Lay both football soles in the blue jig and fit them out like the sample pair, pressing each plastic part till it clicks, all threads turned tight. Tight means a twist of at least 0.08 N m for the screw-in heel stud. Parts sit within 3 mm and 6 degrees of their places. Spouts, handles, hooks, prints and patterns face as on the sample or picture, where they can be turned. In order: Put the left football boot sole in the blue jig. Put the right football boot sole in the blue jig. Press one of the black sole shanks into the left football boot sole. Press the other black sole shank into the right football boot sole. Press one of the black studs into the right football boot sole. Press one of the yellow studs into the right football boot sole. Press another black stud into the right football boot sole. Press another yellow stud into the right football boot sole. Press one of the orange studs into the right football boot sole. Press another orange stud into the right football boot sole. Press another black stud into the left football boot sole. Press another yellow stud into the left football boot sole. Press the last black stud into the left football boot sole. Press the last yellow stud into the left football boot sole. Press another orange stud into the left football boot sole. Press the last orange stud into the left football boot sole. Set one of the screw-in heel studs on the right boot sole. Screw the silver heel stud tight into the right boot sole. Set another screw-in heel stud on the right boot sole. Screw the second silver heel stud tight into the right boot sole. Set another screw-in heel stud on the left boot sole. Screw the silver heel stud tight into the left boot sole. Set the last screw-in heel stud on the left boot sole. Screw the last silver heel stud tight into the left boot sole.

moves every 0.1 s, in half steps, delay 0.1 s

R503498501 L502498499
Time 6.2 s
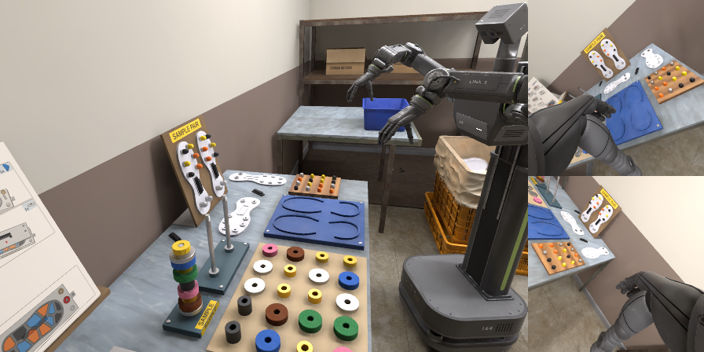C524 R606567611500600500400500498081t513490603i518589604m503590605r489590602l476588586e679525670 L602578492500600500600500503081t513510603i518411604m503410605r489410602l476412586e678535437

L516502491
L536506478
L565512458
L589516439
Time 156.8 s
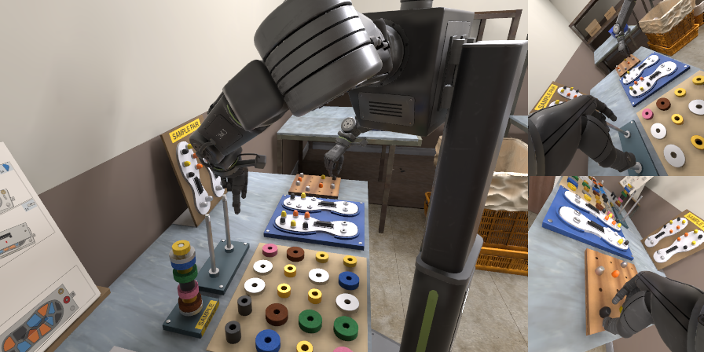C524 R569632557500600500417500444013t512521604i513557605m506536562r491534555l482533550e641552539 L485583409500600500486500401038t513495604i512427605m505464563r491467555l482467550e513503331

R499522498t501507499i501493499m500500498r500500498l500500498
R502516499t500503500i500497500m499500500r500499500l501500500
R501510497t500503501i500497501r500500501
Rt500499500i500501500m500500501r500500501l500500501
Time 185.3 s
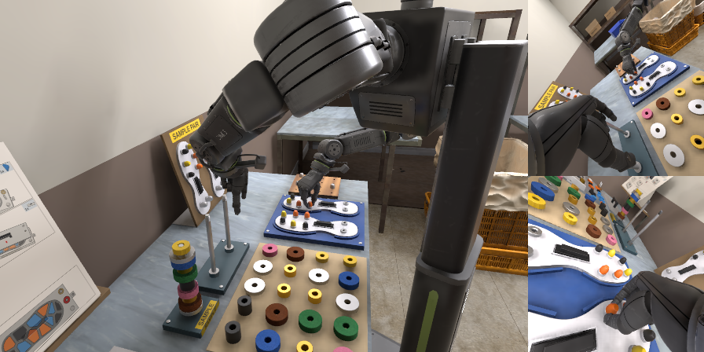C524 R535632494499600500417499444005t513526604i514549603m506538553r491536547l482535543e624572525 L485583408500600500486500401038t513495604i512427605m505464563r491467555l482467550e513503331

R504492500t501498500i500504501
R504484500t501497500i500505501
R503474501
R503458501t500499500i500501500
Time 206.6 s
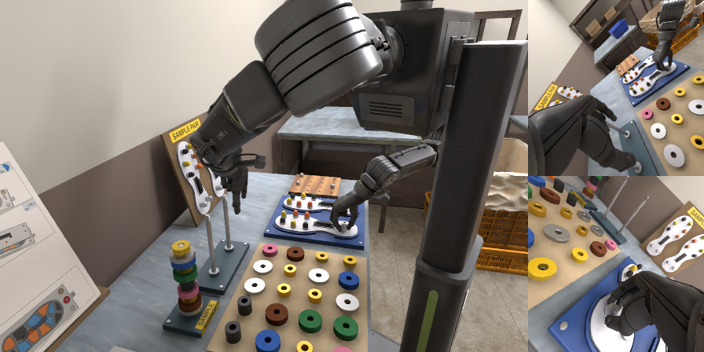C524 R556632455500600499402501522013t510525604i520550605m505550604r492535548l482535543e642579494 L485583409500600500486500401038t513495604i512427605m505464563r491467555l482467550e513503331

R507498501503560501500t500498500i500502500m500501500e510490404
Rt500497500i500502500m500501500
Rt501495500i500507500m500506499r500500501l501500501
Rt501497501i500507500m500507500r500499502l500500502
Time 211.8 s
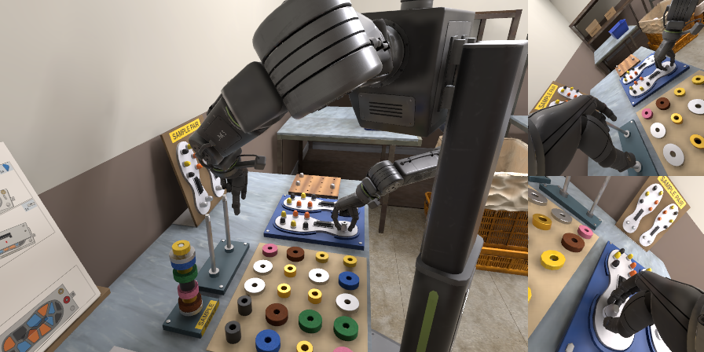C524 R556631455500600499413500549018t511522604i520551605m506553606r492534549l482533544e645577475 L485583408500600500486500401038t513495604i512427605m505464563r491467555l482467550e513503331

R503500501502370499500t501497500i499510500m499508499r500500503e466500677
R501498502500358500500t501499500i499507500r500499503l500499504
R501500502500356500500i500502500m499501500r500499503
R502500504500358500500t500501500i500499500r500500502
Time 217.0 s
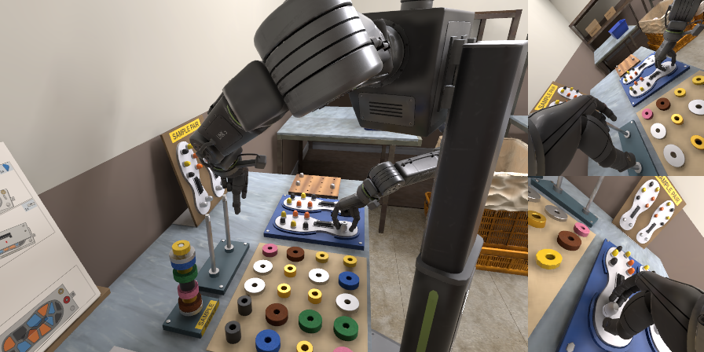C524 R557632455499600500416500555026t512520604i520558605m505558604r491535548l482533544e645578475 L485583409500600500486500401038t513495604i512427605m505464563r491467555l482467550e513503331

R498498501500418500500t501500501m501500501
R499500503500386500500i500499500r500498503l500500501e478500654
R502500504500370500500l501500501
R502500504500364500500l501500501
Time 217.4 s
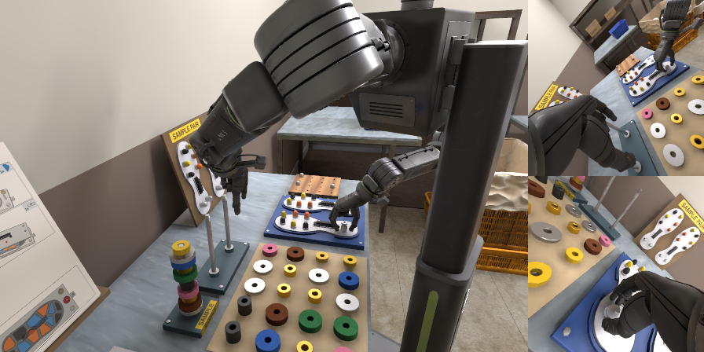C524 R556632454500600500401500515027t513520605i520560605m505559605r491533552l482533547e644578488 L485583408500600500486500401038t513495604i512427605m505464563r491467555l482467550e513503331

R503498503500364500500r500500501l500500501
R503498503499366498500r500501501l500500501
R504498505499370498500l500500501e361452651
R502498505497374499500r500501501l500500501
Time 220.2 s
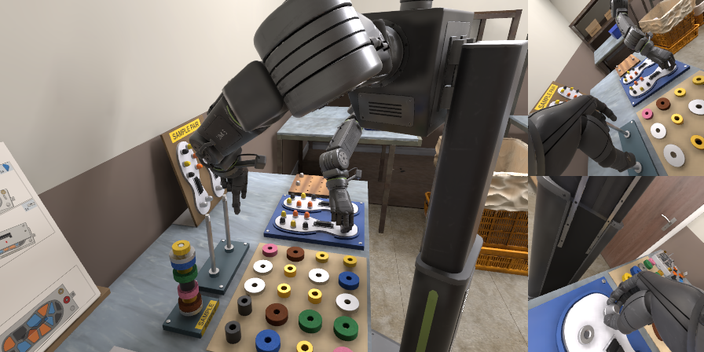C524 R556632455500600501501501400012t512525605i520549605m505550605r492534551l483533546e588560535 L485583409500600500486500401038t513495604i512427605m505464563r491467555l482467550e513503331

R503500501498616501500
R503500501499620503500r500500498l500500498
R503500503501624502500
R505500502501628502500
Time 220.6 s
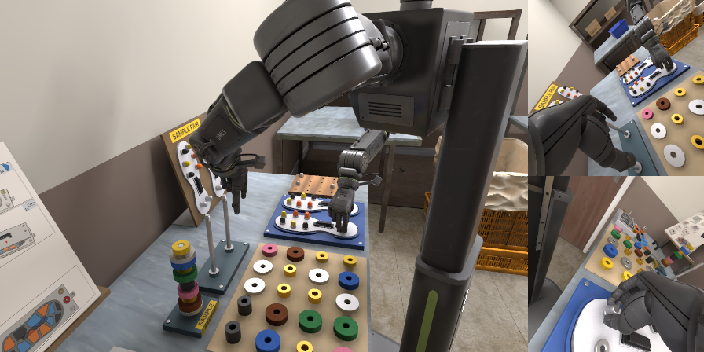C524 R556632455501600500449500414012t512525605i520549605m506550605r492533550l482533545e611569531 L485583409500600500486500401038t513495604i512427605m505464563r491467555l482467550e513503331

R505500502501634502500
R505500502501636502500m499492496r500501499l500501499e625534336
R506500504503638501500
R506500504503640501500t502508498i499497499m500496498e573514313
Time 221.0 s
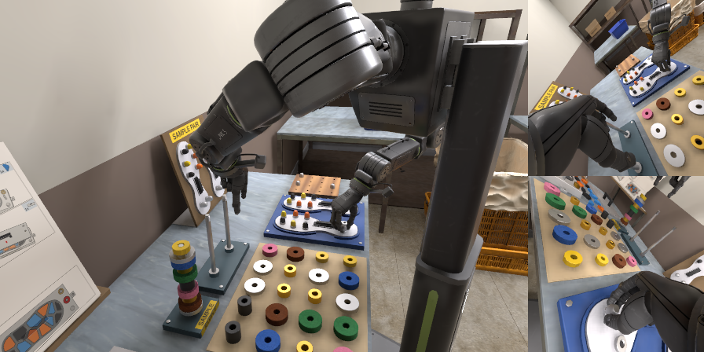C524 R556632455500600499403500477012t512525604i520549605m505550605r492534548l482534543e634577511 L485583409500600500486500401038t513495604i512427605m505464563r491467555l482467550e513503331

R506500504503640501500t500499500i500499500m501500500r500499501l500499501
R505498502503618501500i500501500m500501500e529494323
R507498501503578501500t500498500i500501500m500501500e517490370
R507498501502518499500t500498500i500502500m500502500
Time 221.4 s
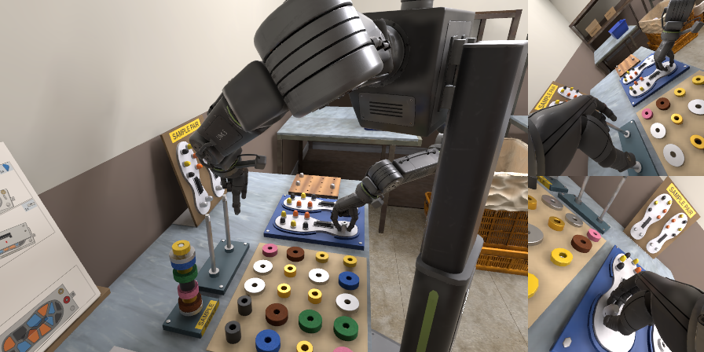C524 R556632455499600499411500546015t512524605i521550605m506552606r492533549l482533544e644578482 L485583408500600500486500401038t513495604i512427605m505464563r491467555l482467550e513503331

R505498502502454499500t500497500i500503500m500502500
R503500503502406499500t500495500i500508500m500507499r500500502l501500501
R502500504500382500500t501497500i499509499r500501504l500500503
R501500502500372500500i499506500r500500504l500500502e447494678
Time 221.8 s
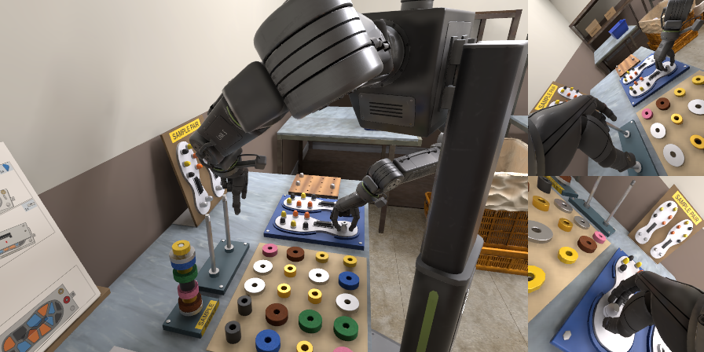C524 R556632455500600500403500524024t512520605i521556605m506558605r492533550l482533545e646578482 L485583408500600500486500401038t513495604i512427605m505464563r491467555l482467550e513503331

R500498500500368500500i499501500m500501500l500501503
R501498502500368500500m499499500r500500502l500500503
R503500503499370498500i500499500l500500502
R504500505499374498500r500500501l500500501
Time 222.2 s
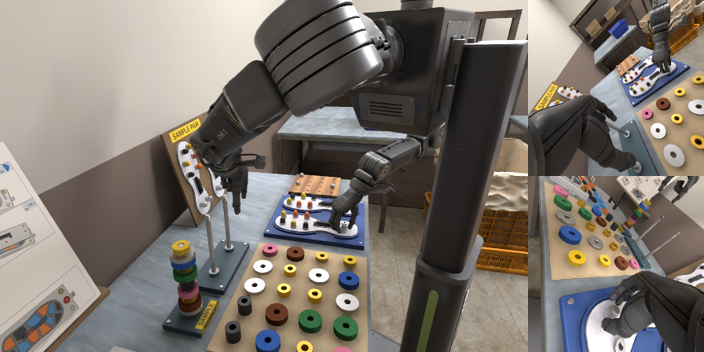C524 R556632454499600501407500463028t513519605i520559605m506560605r492533553l482533548e635577509 L485583409500600500486500401038t513495604i512427605m505464563r491467555l482467550e513503331

R504500505499378498500r500500502l500500501
R502498505499382498500
R502498505499384498500
R502500505499386498500
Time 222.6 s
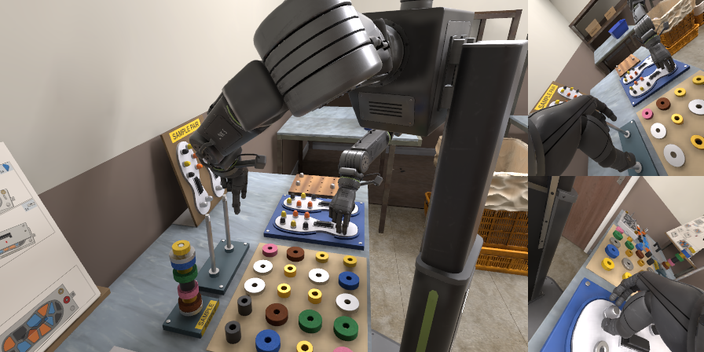C524 R556632454499600501458500409028t513519605i520559605m505559605r492533556l482533550e614570529 L485583409500600500486500401038t513495604i512427605m505464563r491467555l482467550e513503331

R502500504499390498500
R502500504499388498500
R503498501499384498500
R503498501499400498500
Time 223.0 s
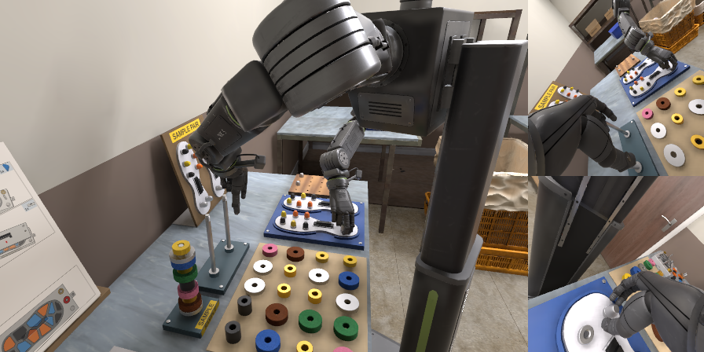C524 R556632455499600501517501402028t513519605i520559605m505559605r492533556l482533550e591562534 L484583409500600500486500401038t513495604i512427605m505464563r491467555l482467550e513503331

R502496499499434498500
hold
hold
hold
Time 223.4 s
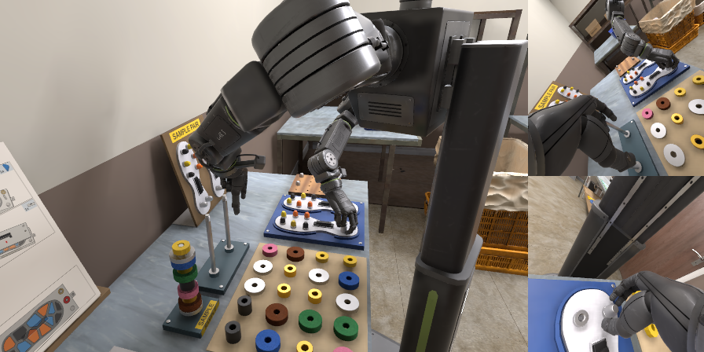C524 R556632455499600500550500414028t513519605i520559605m505559605r492533556l482533550e578559531 L484583408500600500486500401038t513495604i512427605m505464563r491467555l482467550e513503331

hold
hold
Rt500503500i500498500m500498500
R500500500502500499500t500504500m500499500
Rt501510498i500496499m500496499r500501498l501500499
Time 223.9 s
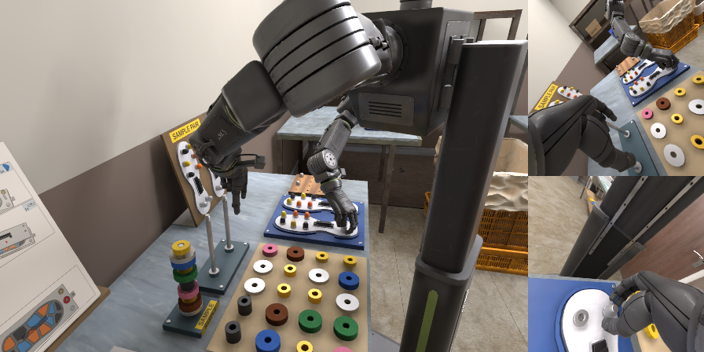C524 R556632455500600500552500414025t513520605i520558605m505558605r492533556l482533550e578559531 L485583409500600500486500401038t513495604i512427605m505464563r491467555l482467550e513503331

Rt500504500i500496500m500496500r500501500l501500500
R502500499t500501500i500496500m500496500
Rt499497501m500496501r500500501
Ri500496500m500496500
Ri500496500m500495500
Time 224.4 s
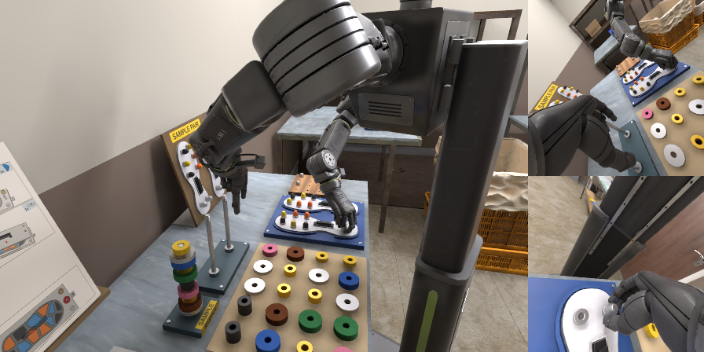C524 R556632455500600501552500414017t513524604i520554605m505554605r492534555l483533550e577559530 L485583409500600500486500401038t513495604i512427605m505464563r491467555l482467550e513503331

Ri500496500m500495500
Ri500501500m500495500
Ri500501500m500495500
Rt501510498i499496499m500497498r500500499
Rt501516496i499493498m500495497r500500497l500500498
Rt501511497i499495498m500497497
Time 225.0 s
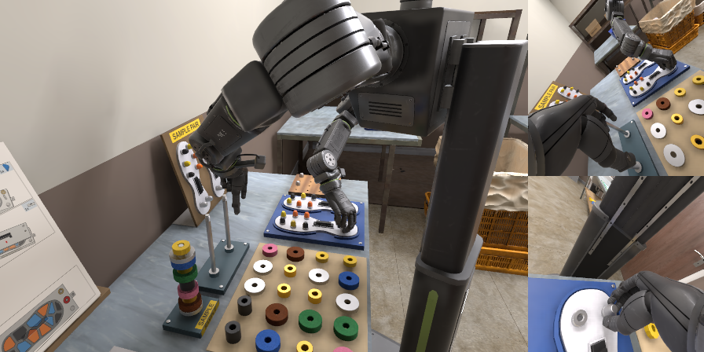C524 R556632455500600501552500414013t513524605i520550605m505548606r492534555l483533550e577559530 L485583409500600500486500401038t513495604i512427605m505464563r491467555l482467550e513503331

R503500501500508500500t501511497i499495499m500495498l500500498
R503500501500516500500t501513496i499494498m500494497r499500498l500500498
R503500501500522500500i499493498r499500498
R503500501498524501500r500500498l500500498
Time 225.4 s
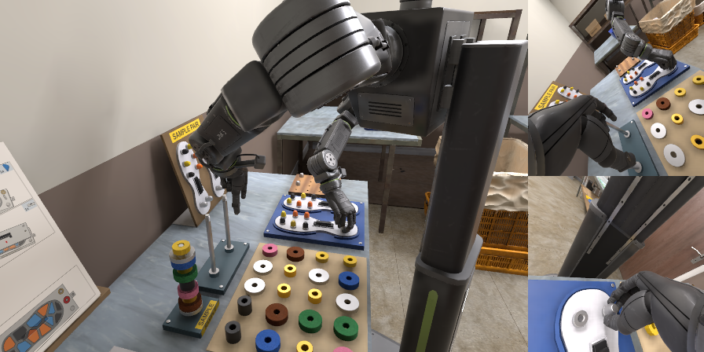C524 R556632455500600501548500412012t512525604i520550605m505548605r492534552l482533547e578559531 L485583409500600500486500401038t513495604i512427605m505464563r491467555l482467550e513503331

R503500501498524501500t502513496r500500498
R502500499500526500500t503513496r500500498l500501498
R503500501500538500500
R503500501500552500500r500501498l500501498
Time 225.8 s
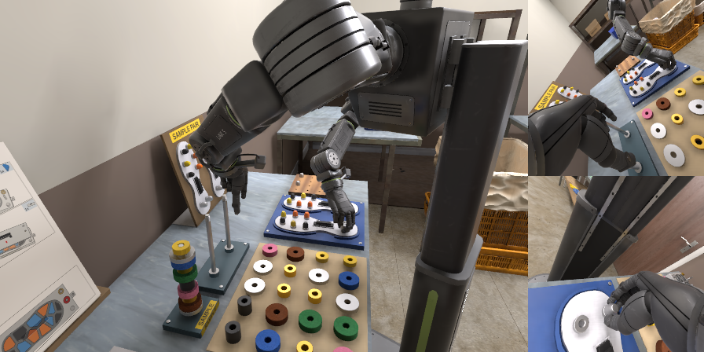C524 R556632455501600500535500406012t512525604i520550605m505548605r492534550l482534545e582560532 L485583409500600500486500401038t513495604i512427605m505464563r491467555l482467550e513503331

R504500500500562500500
R503500501501568502500t503515495i498492497m499493496
R504500500501572502500t503517494i498491496m499492496r500501499l500501499
R503500501499572503500t504519494i498490497
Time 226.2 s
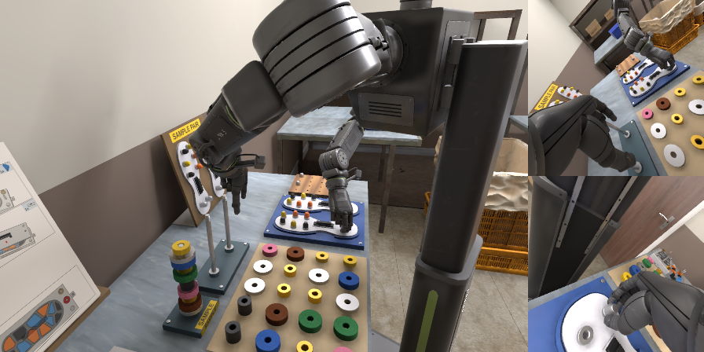C524 R556632455501600501502501400011t512525604i520550605m505548605r492535548l482535543e590562534 L485583409500600500486500401038t513495604i512427605m505464563r491467555l482467550e513503331

R503500501498572501500
R503500501500572500500i498490497r500501499
R504500500500572500500i498490496
R504500500501574502500
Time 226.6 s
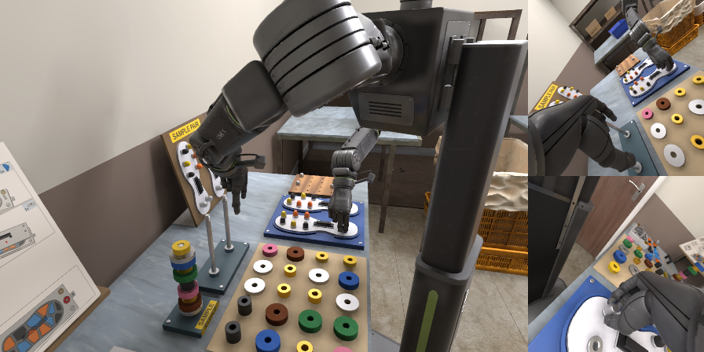C524 R556632455501600500463500407011t512525604i519550606m504548605r492536547l482535543e604566533 L485583409500600500486500401038t513495604i512427605m505464563r491467555l482467550e513503331

R504502500501574502500
R504500500501574502500
R505500502501572502500
R505500502501572502500
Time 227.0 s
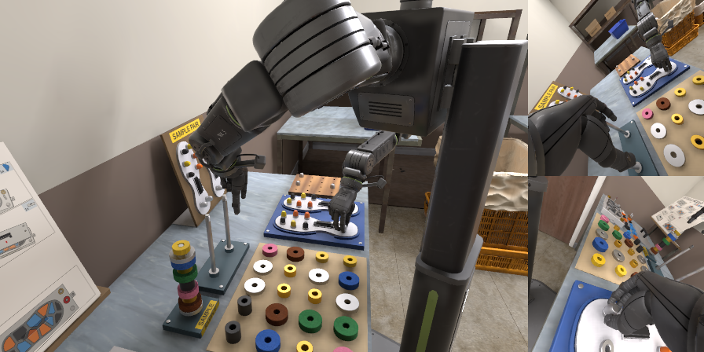C524 R556632455501600500430500429011t512526604i519550605m504548605r492536547l482535543e620572526 L485583409500600500486500401038t513495604i512427605m505464563r491467555l482467550e513503331

R505500502503572501500
R504500500503574501500
R504500500502574499500
R505500502500574500500e557514407
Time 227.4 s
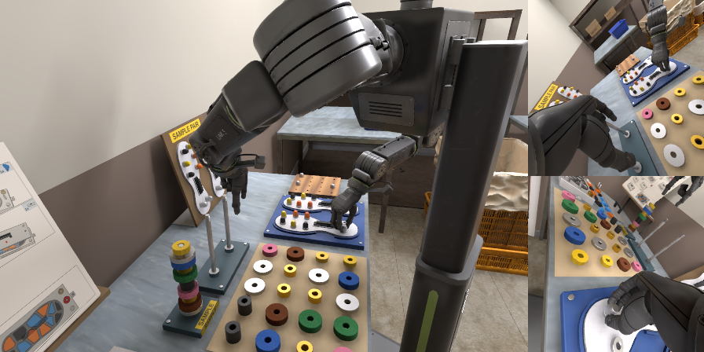C524 R556632455500600500408500461011t510526604i519550605m504549605r492536547l482535543e633576514 L485583409500600500486500401038t513495604i512427605m505464563r491467555l482467550e513503331

R505500502500574500500
R505500502503574501500t508518494i498489496
R504500500503574501500
R504500500503574501500
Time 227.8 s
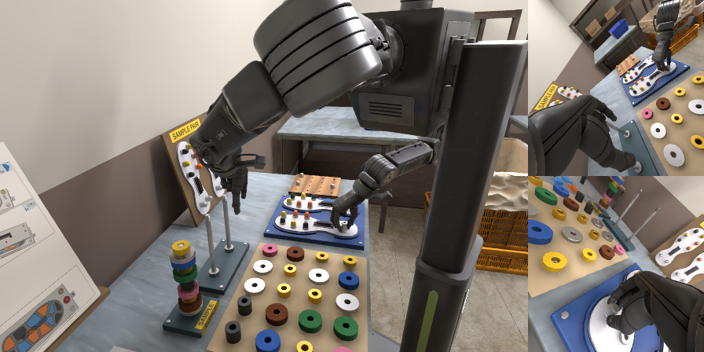C524 R556632455500600499400500496010t508527604i520550605m504549605r492536547l482535543e641578499 L485583408500600500486500401038t513495604i512427605m505464563r491467555l482467550e513503331

R504500500502574499500t511517494m500491496e517500399
R504500500502570499500
R503500501500498500500
hold
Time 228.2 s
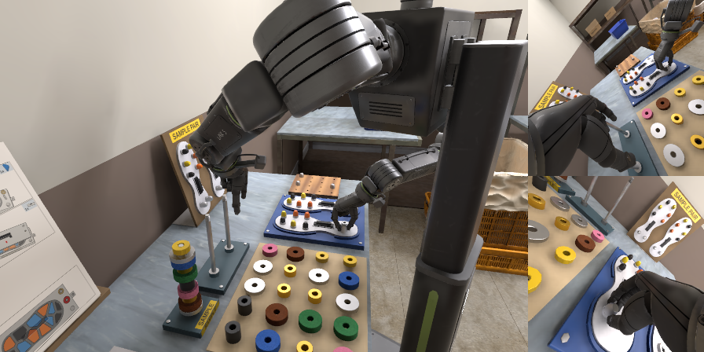C524 R556632455500600500407500537009t508527603i520550605m504548605r492536547l482535543e645578483 L485583408500600500486500401038t513495604i512427605m505464563r491467555l482467550e513503331

Rt513517494i498488495
hold
hold
R503500497500512500500t510517494i497486494m500494497
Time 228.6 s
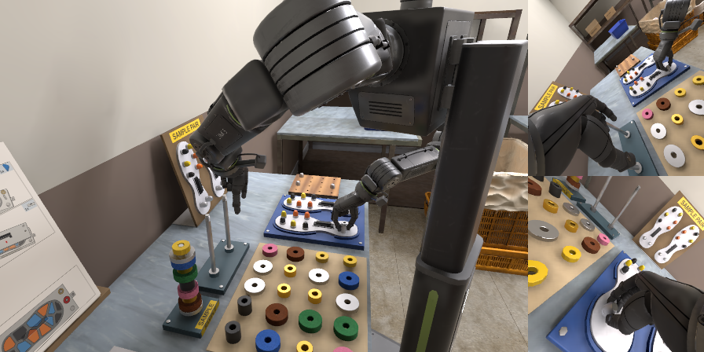C524 R556632455500600500403500525009t510527604i521551605m504547605r492536547l482535543e644578487 L485583409500600500486500401038t513495604i512427605m505464563r491467555l482467550e513503331

R502500495500524500500
R502500495500534500500
R504498494500538500500
R505500496500540500500t513517494
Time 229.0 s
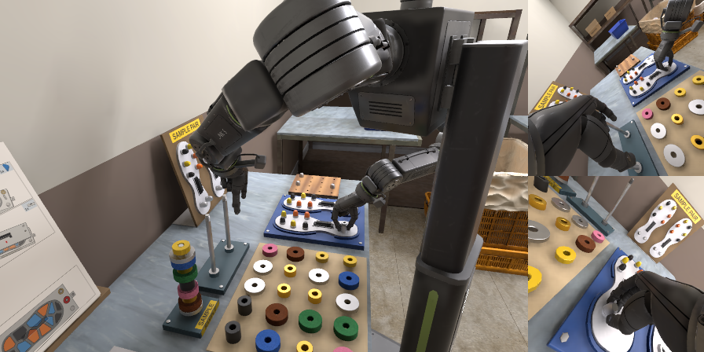C524 R556632455500600500407500536009t509527604i521550605m504547605r492536547l482535543e645578483 L485583409500600500486500401038t513495604i512427605m505464563r491467555l482467550e513503331

R503500497500538500500
R503498497499528498500
hold
hold
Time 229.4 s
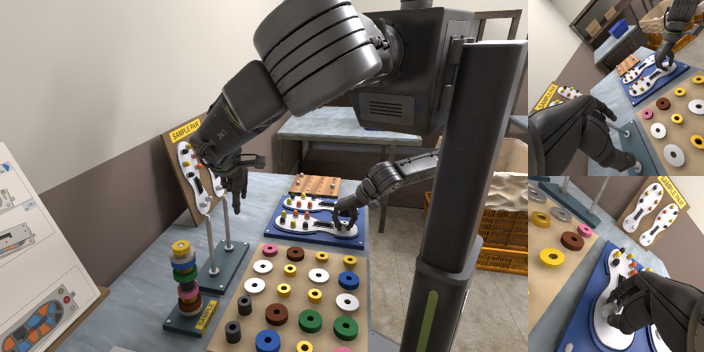C524 R556632455500600500415500552008t508528603i522550605m504548605r492536547l482535543e645577475 L485583409500600500486500401038t513495604i512427605m505464563r491467555l482467550e513503331

R503500497500504500500
hold
hold
hold
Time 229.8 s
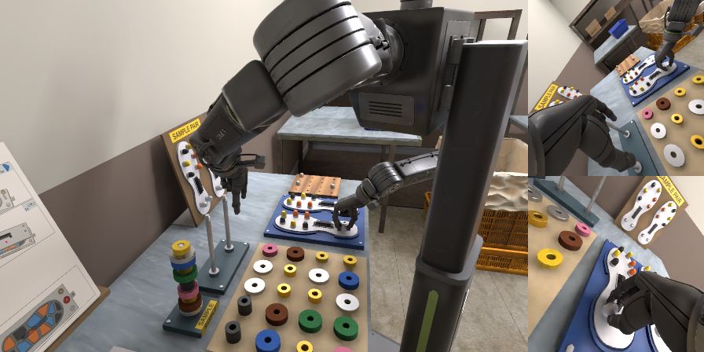C524 R556632455500600500416500554008t508528603i522550605m504548605r492536547l482535543e645577474 L485583409500600500486500401038t513495604i512427605m505464563r491467555l482467550e513503331

R503500501500500500500
hold
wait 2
R503500501500500500500
hold
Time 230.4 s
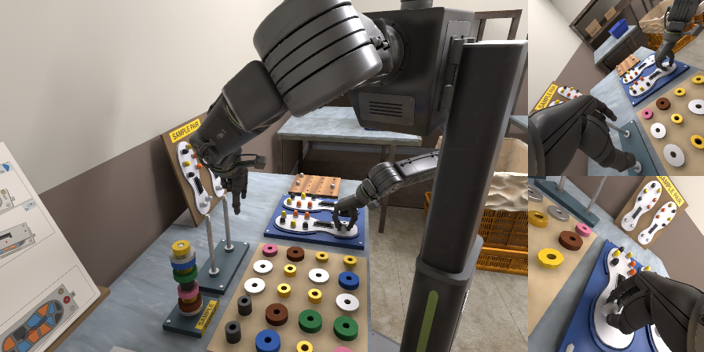C524 R556632455500600500415500553009t510528604i522550605m504548605r492536547l482535543e645577474 L485583408500600500486500401038t513495604i512427605m505464563r491467555l482467550e513503331

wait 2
R502498499500496500500t509512497i497490497m500495498
R501498497500490500500t503503499i499497499m500498499
R501498497500486500500t500499500i500501500m500501500
R501498497500486500500t500499500i500501500m500501500
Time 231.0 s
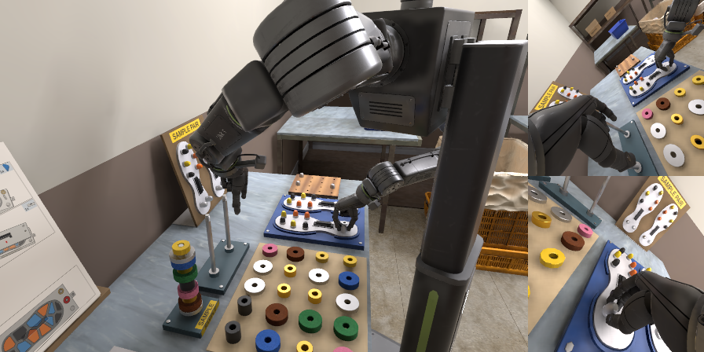C524 R556632455500600500414500550010t509527604i522551605m504549605r492536547l482535543e645577475 L485583408500600500486500401038t513495604i512427605m505464563r491467555l482467550e513503331

R501498497500488500500t500498500i500502500m500502500
R500494500500490500500t500498500i500502500m500502500
R500476511500492500500t501494500i499506499m500507499r500500501l500500501
R502460530500490500500t502494500m501508499r500499503l500499503
